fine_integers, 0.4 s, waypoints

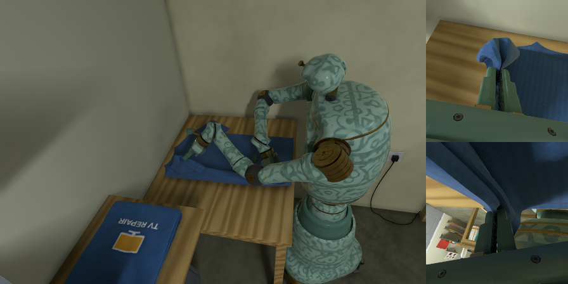R 244 55 53, -50 48 -73, -27 -88 -39, 4. L 704 66 156, 71 25 -66, 11 -97 -24, 6. Base. Camera 223 924 1042, 27 -72 -64, -96 -25 -12
24386,5455,5298,-25434,1971,7832,369,70378,6605,15595,-26432,-172,-11353,602,0,0,0

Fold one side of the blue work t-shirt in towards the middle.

24449,6308,5324,-25418,1970,7841,0,70511,7422,15645,-26427,-162,-11359,661,-103,-622,1
